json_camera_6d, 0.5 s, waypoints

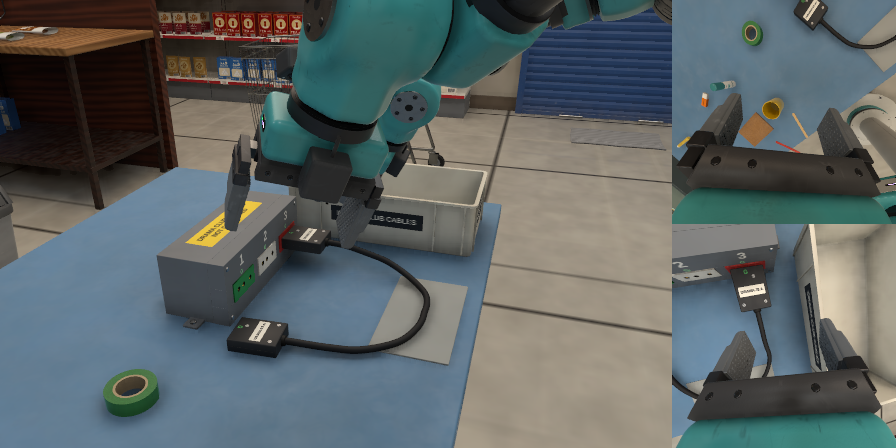R 35 -67 926, -35 62 70, 34 -61 72, 80. L -38 -7 504, -33 73 61, 94 15 32, 94. Camera 486, -1 -90 -43
{"right": {"position": [0.035, -0.067, 0.926], "rotation": [-0.871, -0.491, -0.005, 0.340, -0.609, 0.716], "gripper": 0.080}, "left": {"position": [-0.038, -0.007, 0.504], "rotation": [-0.138, -0.671, 0.729, 0.935, 0.154, 0.319], "gripper": 0.094}}

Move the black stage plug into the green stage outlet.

{"right": {"position": [-0.005, -0.032, 0.931], "rotation": [-0.899, -0.409, 0.155, 0.332, -0.406, 0.852], "gripper": 0.080}, "left": {"position": [-0.038, -0.007, 0.504], "rotation": [-0.138, -0.671, 0.728, 0.935, 0.154, 0.319], "gripper": 0.094}}
